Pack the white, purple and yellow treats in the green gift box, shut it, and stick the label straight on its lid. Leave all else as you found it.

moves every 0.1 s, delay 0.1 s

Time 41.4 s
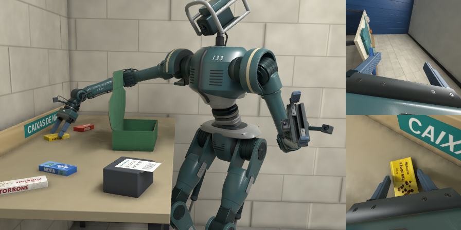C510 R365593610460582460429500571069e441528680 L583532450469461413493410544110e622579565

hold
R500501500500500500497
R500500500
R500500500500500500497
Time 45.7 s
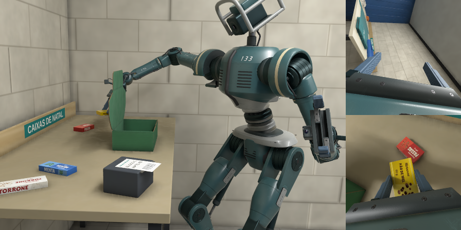C510 R415574668453582469444500583056e505496696 L585532425454461421501410544110e643579533

B492534476
B492531478
B493528480
B494525482
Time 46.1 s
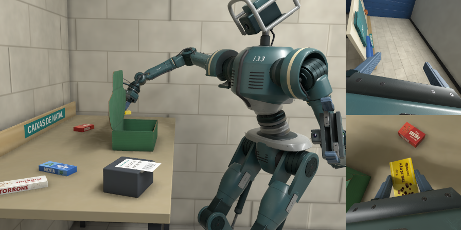C510 R432574670451582472450500587056e525496691 L585532416448461424504410544110e651579519

B495522485
B496518488
B497513491
B498508494
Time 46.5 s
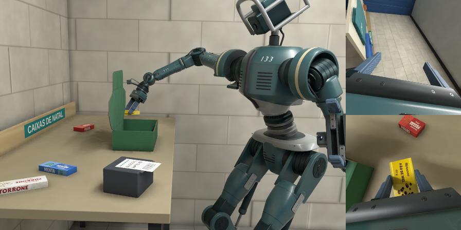C510 R443574670450582474454500589056e537496687 L584532410445461427506410544110e655579509

hold
hold
hold
hold
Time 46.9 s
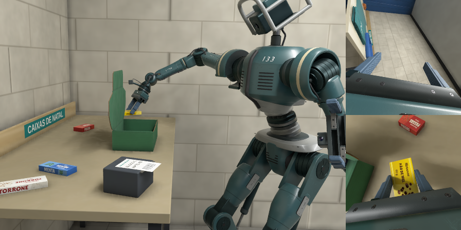C510 R444574670450582475455500589056e539496687 L584532409444461427506410544110e655579507

hold
R497500496499498495500
R495501491498497490500
R501499487499498485500
R511494483501499483500
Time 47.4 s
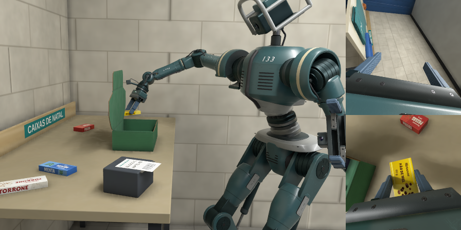C510 R443574668456586472453505588056e536499686 L584532409444461427506410544110e655579507

R519489480504501483500
R525487477507503483500
R529485474509506484500
R531484469510507487500
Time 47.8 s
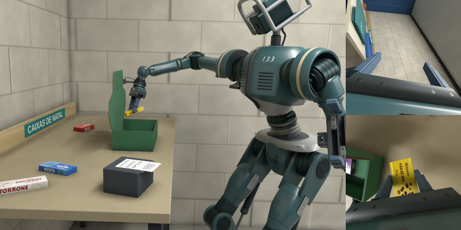C510 R450570660479595478456512589056e534501685 L584532409444461427506410544110e655579507

R529485464510507492500
R526487460509507498500
R520490456507507505500
R513494454505508510500
